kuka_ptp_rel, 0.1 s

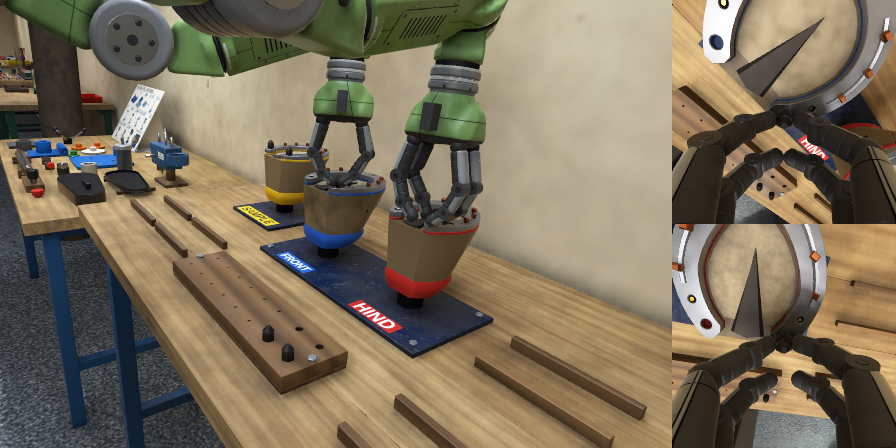R joints -7 -7 75 31 130 133 -145, 508 -147 166, -11 -3 -99, 22 -98 0, 12, tips 18 -14 147, 18 14 146, -18 14 146, -18 -14 146. L joints -16 4 46 59 64 -145 -146, 509 50 166, -8 -8 -99, 75 -67 0, 12, tips 19 14 146, 18 -14 146, -18 -7 144, -18 8 143. Torso joints 816. Base. Camera 58 -527 346, 58 74 -33, 80 -60 6

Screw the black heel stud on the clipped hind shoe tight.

R: PTP_REL {A1 0.09, A2 0.33, A3 -0.69, A4 0.61, A5 0.03, A6 0.55, A7 3.11}
R: GRIP(0.0)
R: SET_thumb({thumb_x 0.0, thumb_y 9.7, thumb_z -5.9})
R: SET_index({index_x 0.0, index_y -13.2, index_z -9.1})
R: SET_middle({middle_x 0.0, middle_y -13.1, middle_z -8.7})
R: SET_ring({ring_x 0.0, ring_y 13.4, ring_z -8.7})
L: PTP_REL {A1 0.10, A2 -0.72, A3 1.27, A4 -0.70, A5 -1.44, A6 2.20, A7 7.53}
L: GRIP(17.5)
L: SET_index({index_x 0.0, index_y -1.2, index_z 0.0})
